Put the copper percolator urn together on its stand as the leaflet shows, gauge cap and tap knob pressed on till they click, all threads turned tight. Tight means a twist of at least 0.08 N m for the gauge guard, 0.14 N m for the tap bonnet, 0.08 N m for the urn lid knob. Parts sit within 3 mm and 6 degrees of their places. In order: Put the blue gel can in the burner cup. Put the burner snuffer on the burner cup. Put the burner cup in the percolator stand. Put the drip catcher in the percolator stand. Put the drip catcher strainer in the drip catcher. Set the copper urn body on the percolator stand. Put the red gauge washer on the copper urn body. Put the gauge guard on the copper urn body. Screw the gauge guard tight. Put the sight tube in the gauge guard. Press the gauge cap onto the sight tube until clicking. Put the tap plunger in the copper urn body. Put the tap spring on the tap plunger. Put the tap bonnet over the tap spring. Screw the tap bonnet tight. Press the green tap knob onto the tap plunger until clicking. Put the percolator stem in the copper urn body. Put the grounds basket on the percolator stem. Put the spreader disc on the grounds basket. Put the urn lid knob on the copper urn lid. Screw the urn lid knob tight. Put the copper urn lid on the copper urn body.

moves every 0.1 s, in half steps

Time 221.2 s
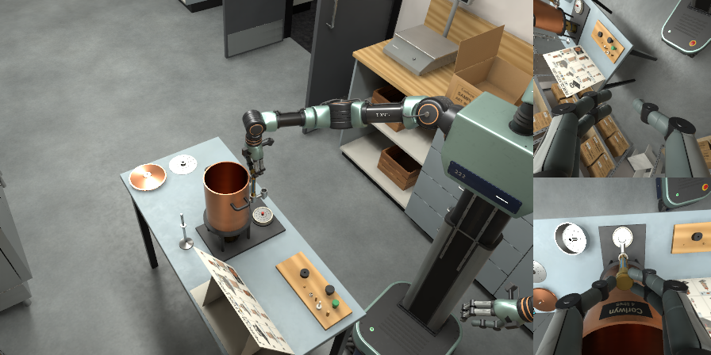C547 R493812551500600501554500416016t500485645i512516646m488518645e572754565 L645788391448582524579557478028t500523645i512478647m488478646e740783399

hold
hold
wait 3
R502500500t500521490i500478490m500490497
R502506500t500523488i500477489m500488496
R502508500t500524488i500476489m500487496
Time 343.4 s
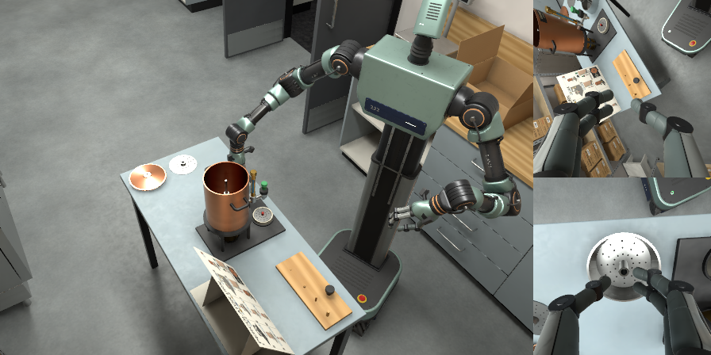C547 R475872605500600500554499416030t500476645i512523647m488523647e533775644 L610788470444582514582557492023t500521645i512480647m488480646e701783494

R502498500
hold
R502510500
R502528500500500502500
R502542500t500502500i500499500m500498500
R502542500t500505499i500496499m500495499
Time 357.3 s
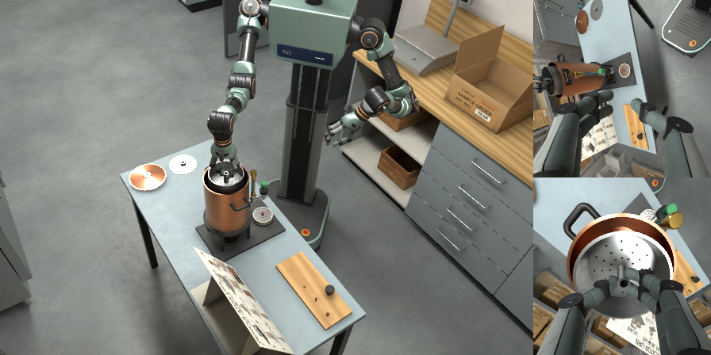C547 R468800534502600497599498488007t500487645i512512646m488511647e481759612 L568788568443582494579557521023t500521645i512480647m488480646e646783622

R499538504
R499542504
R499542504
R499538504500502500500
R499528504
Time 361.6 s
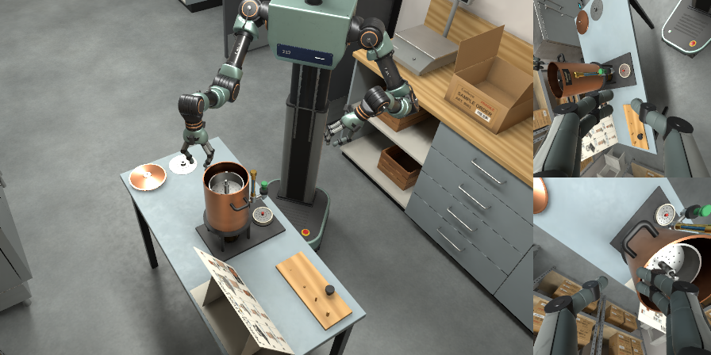C547 R441799550505599484598492480039t500472645i512527646m488527647e464772626 L567788568443582494579557521023t500521645i512480647m488480646e646783622

R429544581498510498500
R439556585502510500500
R451564586504508499500
R458574589506508499500
R466574588506506501500
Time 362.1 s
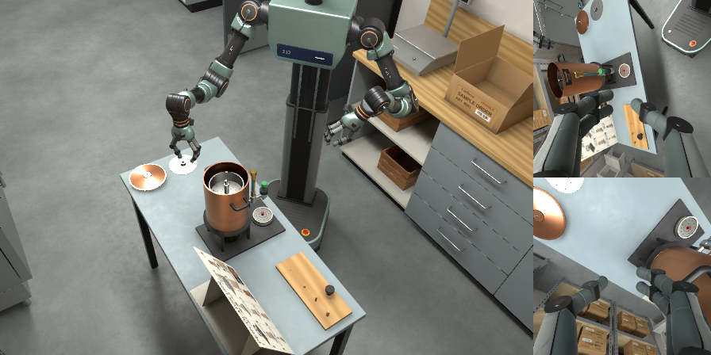C547 R426817573504599486596492472039t500472645i512527646m488527647e451782649 L567788568443582494579557521023t500521645i512480647m488480646e646783622

R470580589506506501500
R476578586506508501500
R476582588506508501500
R478582588506506501500
R478582588506506501500
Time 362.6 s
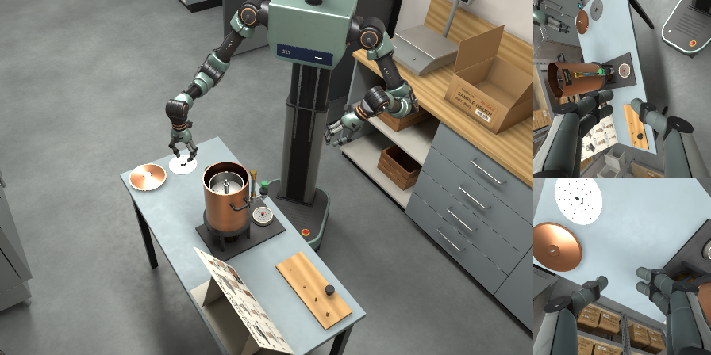C547 R420837594503600492594495466039t500472645i512528646m488527647e445787674 L567788568443582494579557521023t500521645i512480647m488480646e646783622

R480578584504506501500
R478582588504508499500
R476582588504508499500
R476580588504506501500
R476580588504506501500
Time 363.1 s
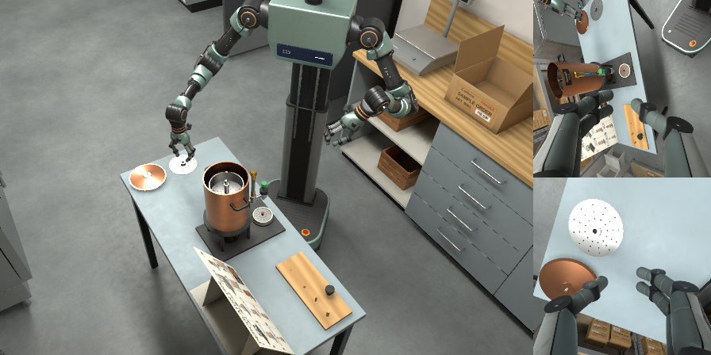C547 R413861619502600496591497459039t500472645i512528646m488527647e443785692 L567788569443582494579557521023t500521645i512480647m488480646e646783622

R478578584504506501500
R478580586506508501500
R480568574504506501500
R486552559502504502500
R491532538502502502500
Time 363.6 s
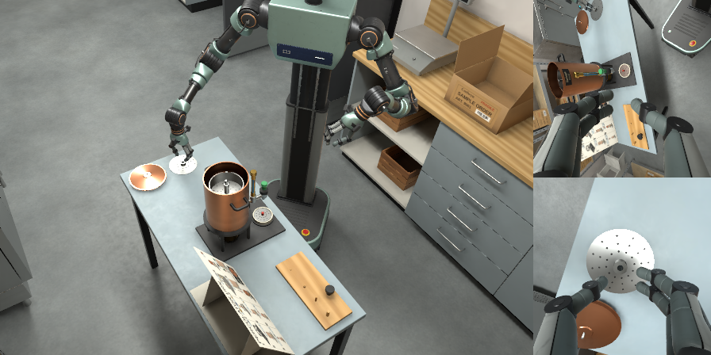C547 R407879638501600500589499455039t500472645i512528646m488527647e444785698 L567788569443582494579557521023t500521645i512480647m488480646e645783622

hold
hold
hold
hold
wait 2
R502500500
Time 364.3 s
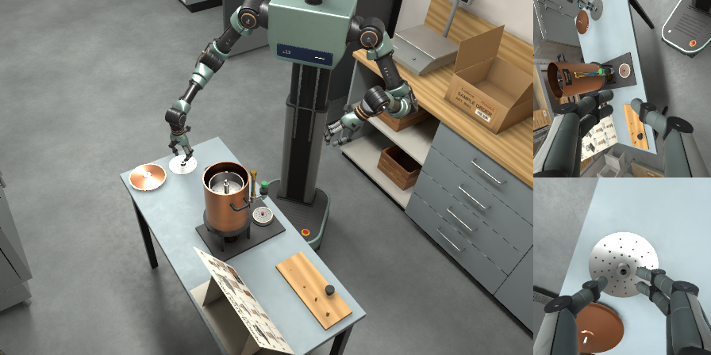C547 R407880639501600500589500454039t500472645i512528646m488527647e445785699 L567788568443582494579557521023t500521645i512480647m488480646e645783622

hold
R502498500
hold
hold
R500520502
R500540502498502502500t500503500i500496500m500497500
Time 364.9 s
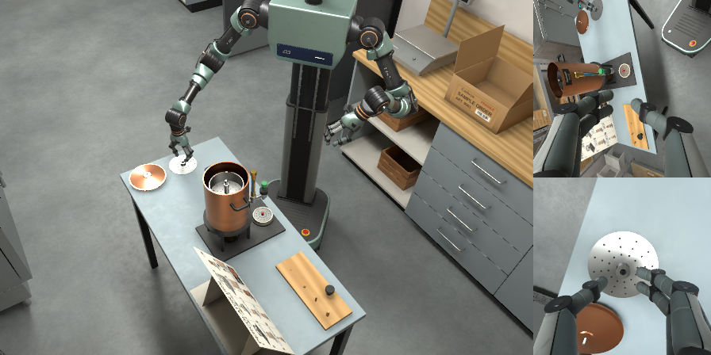C547 R407882639501600500589500455039t500472645i512528646m488527647e445786697 L567788569443582494579557521023t500521645i512480647m488480646e645783622

R502544500t500503499i500498499m500497499
R502538502t500503500i500497500m500496500
R500522502t500505500i500496500m500494500
R500508502
Rt500504500i500496500m500495500
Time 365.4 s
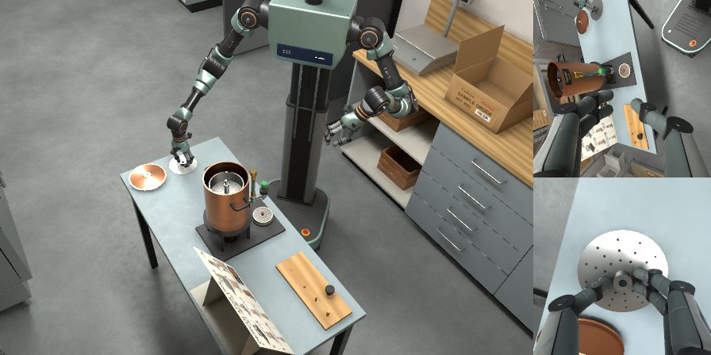C547 R407890638500600500589500454028t500477645i512523646m488522647e448789692 L567788568443582494579557521023t500521645i512480647m488480646e645783622

R500500502t500505500i500496500m500495500
Ri500496500m500495500
Rt500504500i500496500m500495500
Rt500499500i500496500m500495500
Rt500499500i500496500m500499500
Ri500496500
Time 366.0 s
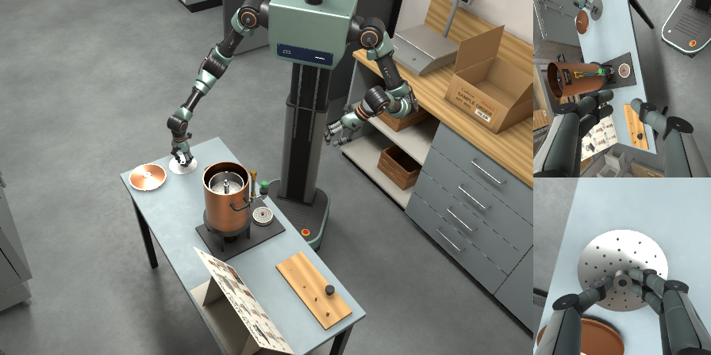C547 R407890638500600500589500454019t500480646i512516646m488516647e448789692 L568788568443582494579557521023t500521645i512480647m488480646e645783622

Ri500496500
Rt500502500i500499500m500498500
Rt500506498i500497498m500495498
Rt500510496i500494497m500492497
Rt500511496i500492497m500491497
hold
Rt500509497
hold
R500494502
R500476500
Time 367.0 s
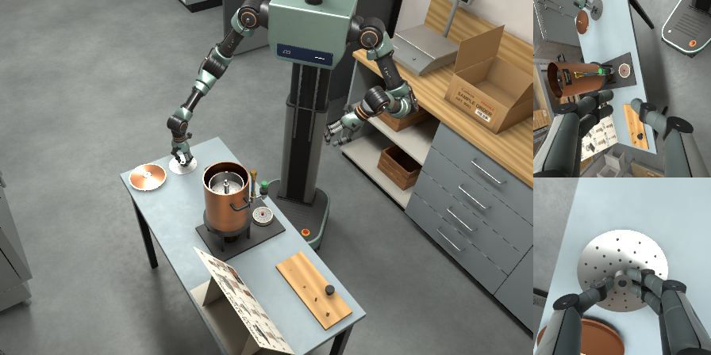C547 R407890639500600500589500454016t500482645i512514646m488515646e448789692 L567788568443582494579557521023t500521645i512480647m488480646e645783622

R503452492500498500500
R508430471496496499500
R513418452493494497500
R516414439495494497500
R515416433496494499500
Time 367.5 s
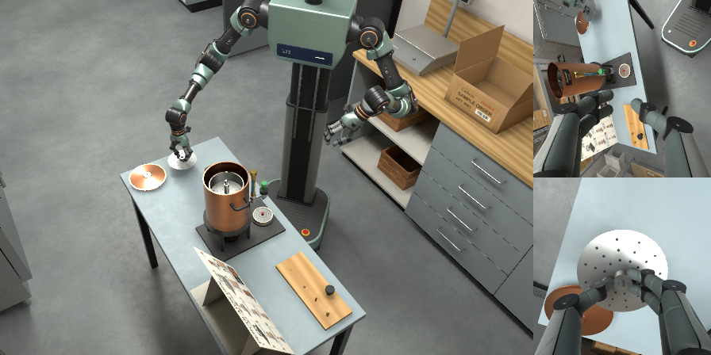C547 R409872629501600497590498457016t500482645i512514646m488515646e444785696 L567788569443582494579557521023t500521645i512480647m488480646e645783622

R517418431496492499500
R518416429494492499500
R516416429494494499500
R516418429496494499500
R516416427496494499500
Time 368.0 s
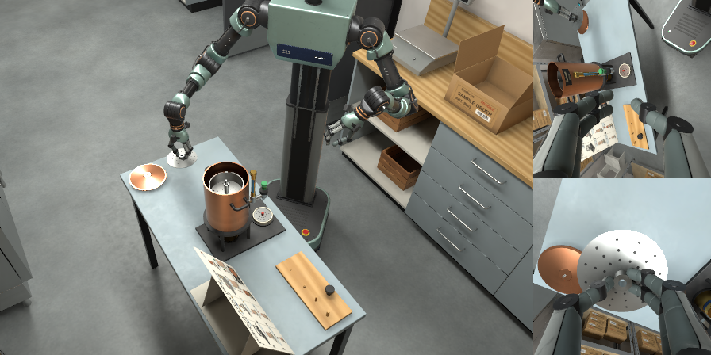C547 R414850609502600492593495463016t500482645i512514646m488515646e441785688 L567788569443582494579557521023t500521645i512480647m488480646e645783622

R514420429494494499500
R516416425492494499500
R516418425494494499500
R516418427493494497500
R518418425492494497500
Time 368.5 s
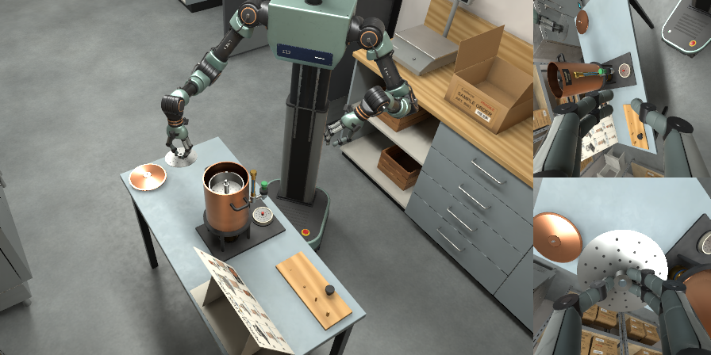C547 R418828589504599487595492469016t500482645i512514646m488515646e442784671 L567788568443582494579557521023t500521645i512480647m488480646e646783622

R520424426492494499500
R524424426494494499500
R530424425494494499500
R536430426494494501500
R546432423496494503500
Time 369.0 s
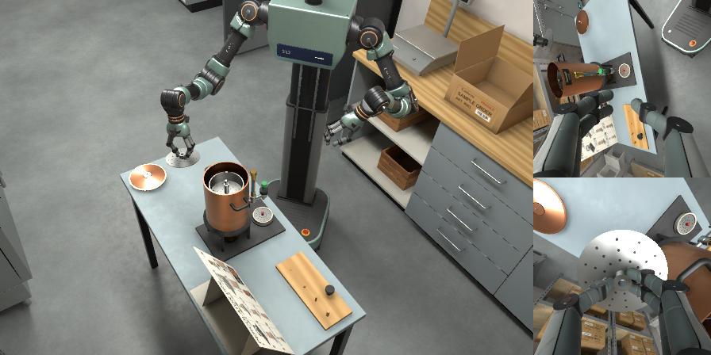C547 R425809568506598481596489475016t500482645i512514646m488515646e448780649 L567788568443582494579557521023t500521645i512480647m488480646e646783622

R554440426498494502500
R563448429498494502500
R571452429501494504500
R578462435503494506500
R586470437505494505500
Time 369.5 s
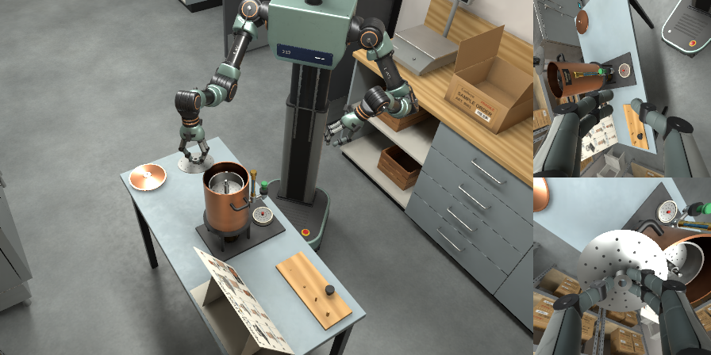C547 R442796548504598482598492480016t500482645i512514646m488515646e463772627 L567788568443582494579557521023t500521645i512480647m488480646e646783622

R591484445509494507500
R596494450511494507500
R587512461513492506500
R577524471515492506500
R546532485514496502500
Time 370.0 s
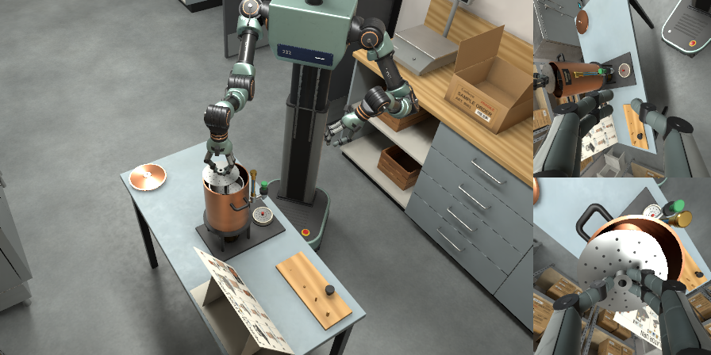C547 R466797535499600494599500487016t500482645i512514646m488515646e481761614 L568788568443582494579557521023t500521645i512480647m488480646e646783622

R516532496512498498500
R500520502
hold
R499498504500500500500
hold
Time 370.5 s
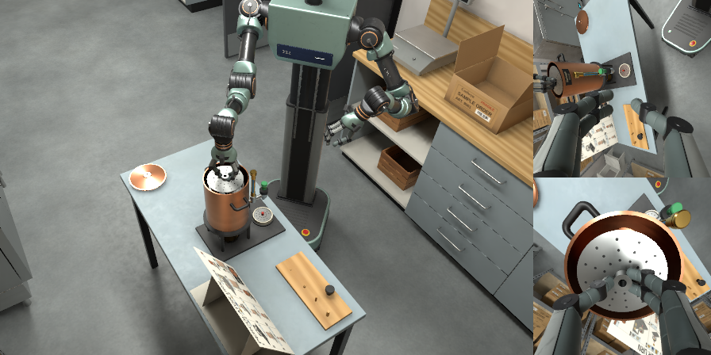C547 R468802534500600500599500487016t500482645i512514646m488515646e482758612 L567788568443582494579557521023t500521645i512480647m488480646e646783622

hold
R501498504
hold
R499500504500500498500
R499504506
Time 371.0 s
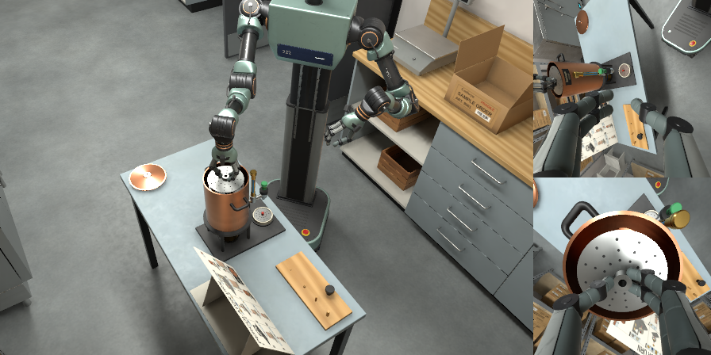C547 R468802534500600500599500488016t500482645i512514646m488515646e482758612 L568788568443582494579557521023t500521645i512480647m488480646e646783622

R499506506
R501508506
R501508506
R501510504
R498508502
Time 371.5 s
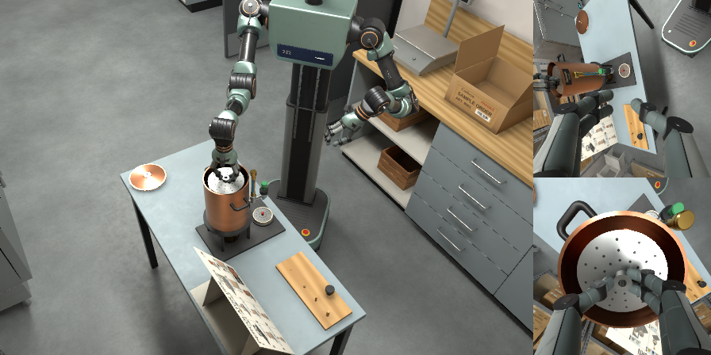C547 R468805534500600500599500487016t500482645i512514646m488515646e482759612 L568788568443582494579557521023t500521645i512480647m488480646e646783622

R498504502
hold
hold
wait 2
R499498506
hold
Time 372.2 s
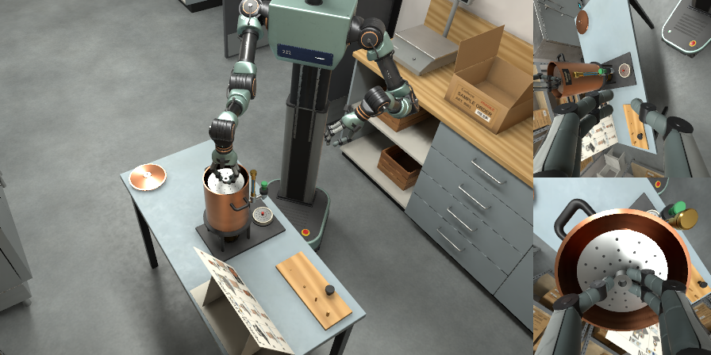C547 R468806534500600500599500487016t500482645i512514646m488515646e482759613 L568788568443582494579557521023t500521645i512480647m488480646e646783622

R499496506500502498500
hold
hold
R499504504
R499510504500498502500i500494498m500491497
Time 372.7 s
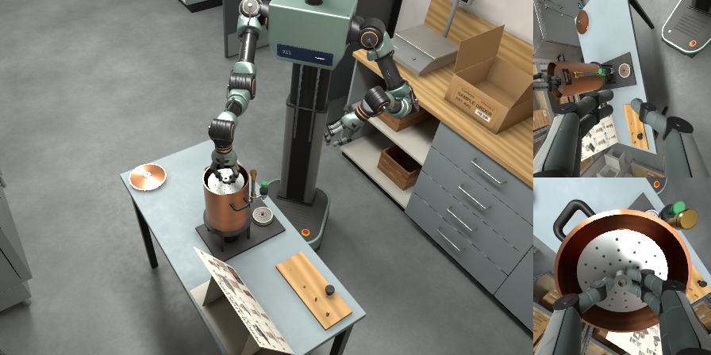C547 R468807535501600500599499487016t500482645i512514646m488515646e481759613 L568788568443582494579557521023t500521645i512480647m488480646e646783622

R499512504
R501510504
R499506504
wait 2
Rt500505498i500497499m500496498
Rt500499500i500499500m500499500
Rt500498500i500502500m500502500
Rt500497500i500503500m500503500
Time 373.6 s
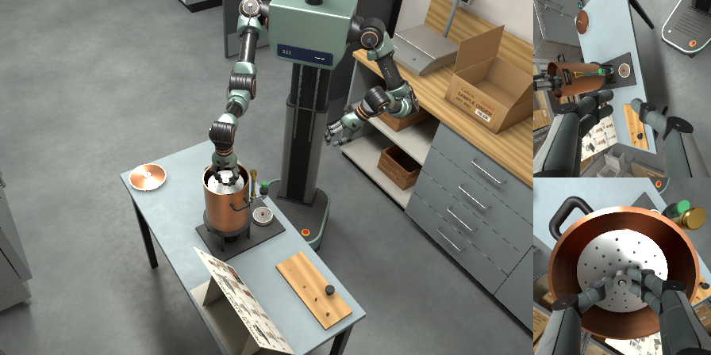C547 R468809535500600500599500487019t500480645i512515646m488516646e482760613 L568788568443582494579557521023t500521645i512480647m488480646e646783622

Rt500497500i500504500m500504500
Rt500493500i500509500m500509500
Rt500493500m500510500
Rt500493500m500510500
Rt500497500m500505500
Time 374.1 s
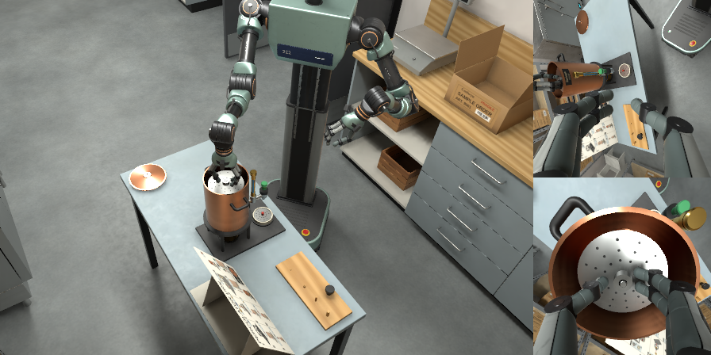C547 R468809535500600500599500487035t500472645i512524646m488525646e482760613 L568788568443582494579557521023t500521645i512480647m488480646e646783622

Rt500501500m500501500
hold
Ri500498500m500498500
Rt500506499i500495499m500495499
Rt500509497i500493498m500492498
R501484504t500508498i500495499m500493499
R501462504t500496501i500505501m500503501
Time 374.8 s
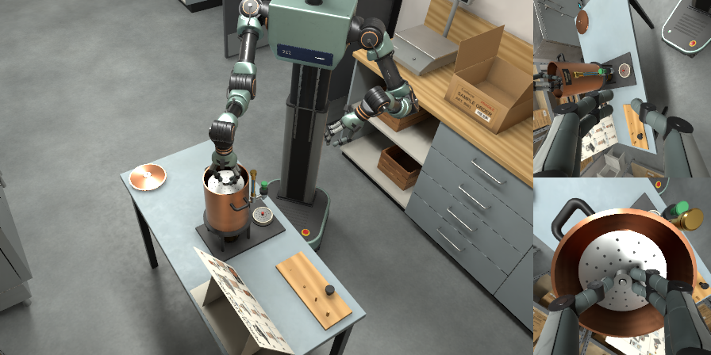C547 R468808535500600500599500487023t500480643i512519645m488520645e482760613 L568788568443582494579557521023t500521645i512480647m488480646e646783622

R500446502i500506502m500505502
R498442502
R499456504
R499478504i500501500
hold
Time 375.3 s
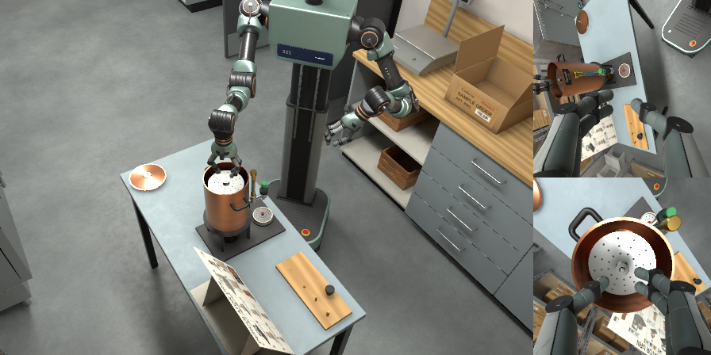C547 R468797535500600500599500488034t500474645i512525647m488525647e482757611 L568788568443582494579557521023t500521645i512480647m488480646e646783622

hold
hold
hold
R492496517489508491500
R486496532478516485500
R483494549471522480500
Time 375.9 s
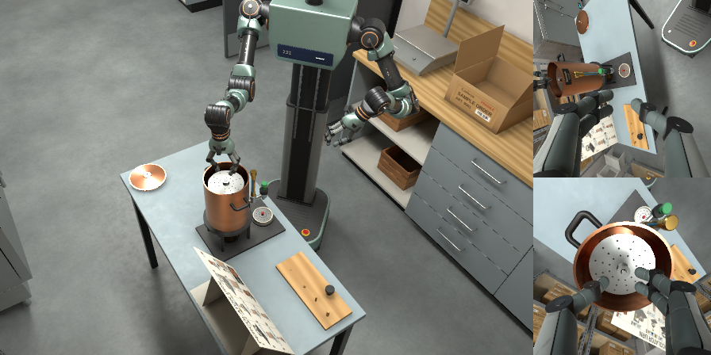C547 R467797538507599489598491480035t500474645i512525647m488525647e480764616 L568788568443582494579557521023t500521645i512480647m488480646e646783622

R482490557470524474500
R484488571471526470500
R490488588475528465500
R501488605483528464500
R512488611493526465500
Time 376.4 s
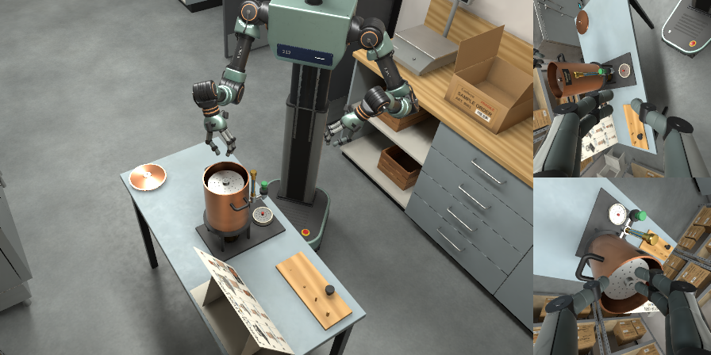C547 R465793560528589463583458462035t500473645i512525647m488525647e468786641 L567788568443582494579557521023t500521645i512480647m488480646e646783622

R520488612501524467500
R524488610510522472500
R523486608512520474500
R523484606513520476500
R521486594513518478500
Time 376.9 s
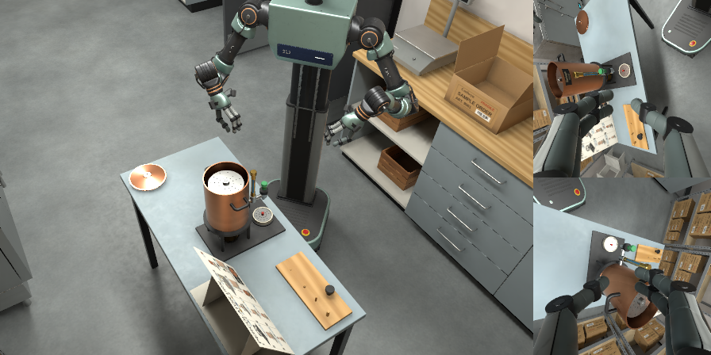C547 R471790586539584463564446446035t500473645i512525647m488525647e450789671 L568788568443582494579557521023t500521645i512480647m488480646e646783622

R517490574509514480500
R511492549506508487500
R505496522503504493500
hold
hold
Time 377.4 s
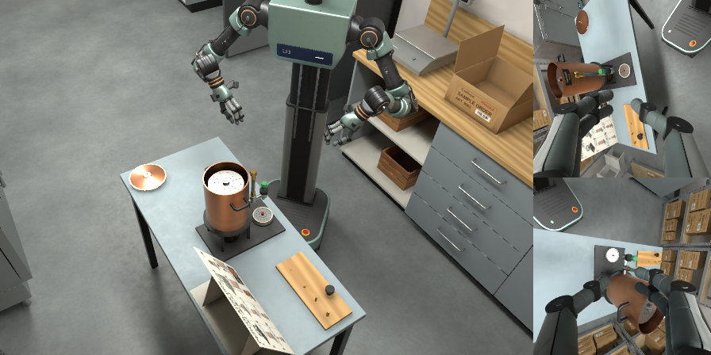C547 R474789597545582464554443438035t500473645i512525647m488525647e438782686 L567788568443582494579557521023t500521645i512480647m488480646e645783622

hold
hold
hold
B501502495
B504505486
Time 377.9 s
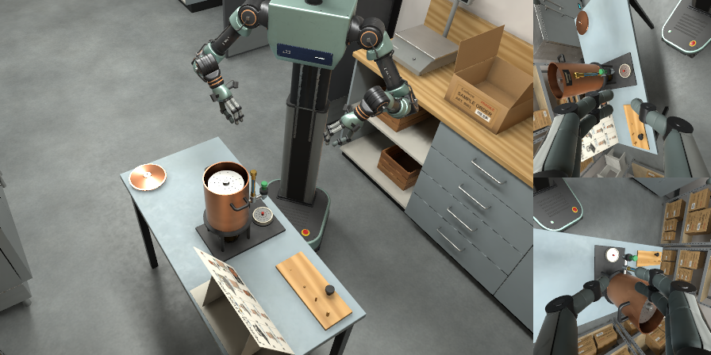C547 R474789598544582463554443438035t500473645i512525647m488525647e438781686 L566788568443582495580557520023t500521645i512480647m488480646e645783621

B507509476
B510512465
B512515455
B515518447
B517521439
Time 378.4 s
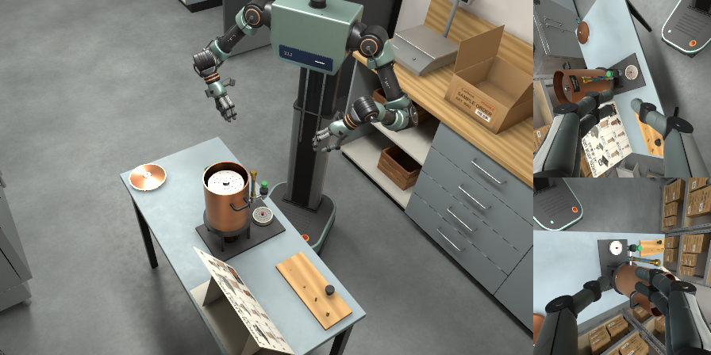C547 R466789602538582457543443430035t500473645i512525647m488525647e444782694 L554788558443582504582557507023t500521645i512480647m488480646e640783601

B519523433
B520524428
B522526422
B522526422
B523527421
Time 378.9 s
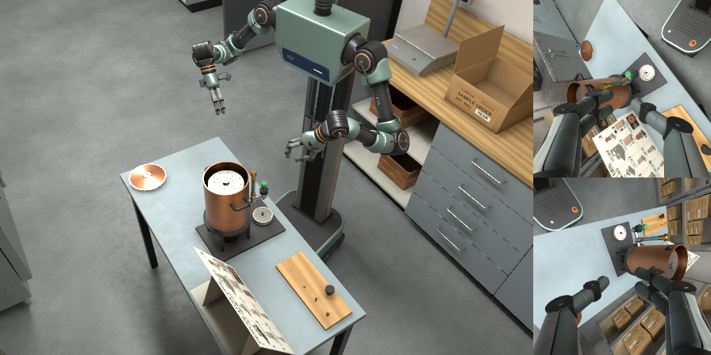C547 R456789613524582448522443421035t500473645i512525647m488525647e460782708 L528788547446582520581557484023t500521645i512480647m488480646e623783564

B522526422
B522526422
B521524428
B519522433
B517521437
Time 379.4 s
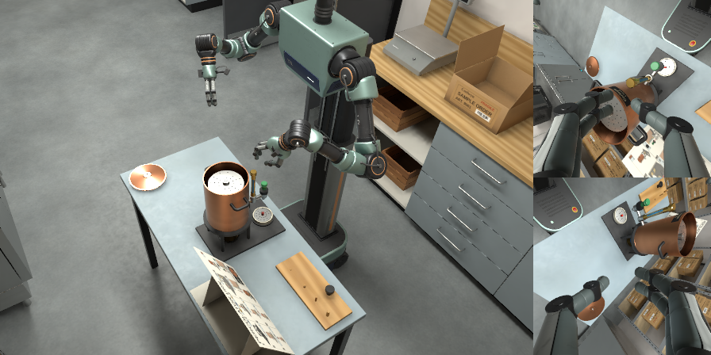C547 R449789626509582443499443418035t500473645i512525647m488525647e479781717 L500788543454582534573557463023t500521645i512480647m488480646e596783534

B515519445
B513516455
B510512464
B507508474
B504505484
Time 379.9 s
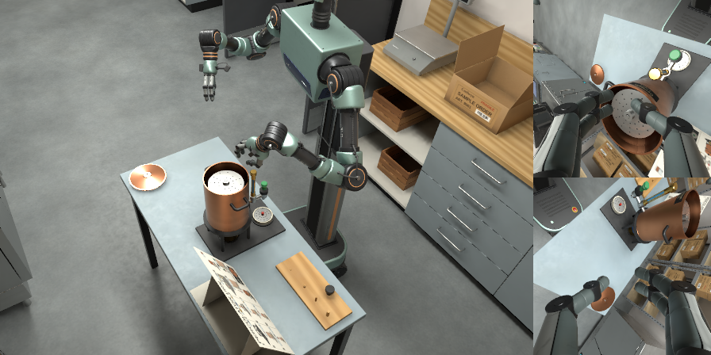C547 R447789634501582442488443419035t500473645i512525647m488525647e491781720 L485788544459582540567557453023t500521645i512480647m488480646e577783520

hold
hold
hold
hold
hold
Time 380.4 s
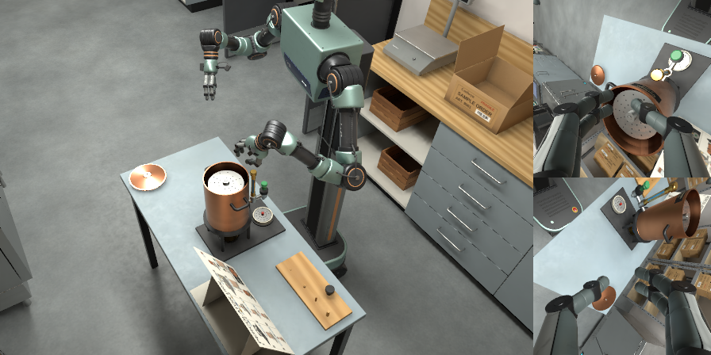C547 R448789635501582442487443419035t500473645i512525647m488525647e492781720 L485788545459582540567557452023t500521645i512480647m488480646e576783519

L519508479499494490500t500502500i500498500m500498500
L541518458499488480500t500511500i500490500m500490500
L558532439498482472500t500512500i500489500m500489500
L566544426495478466500t500509500
L566556424495476464500i500495500
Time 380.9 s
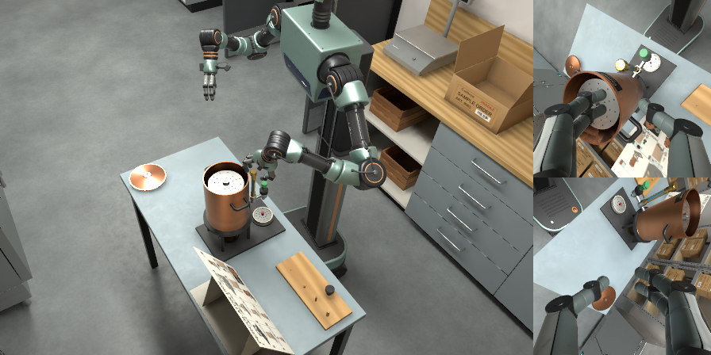C547 R448789634501582442487443419035t500473645i512525647m488525647e492781720 L498797530474591533584538463045t500532645i512470647m488470646e588768507

L560566425493474465500
L554574428494476469500
L553578430492476471500
L553578434493476477500
L556580436493478481500
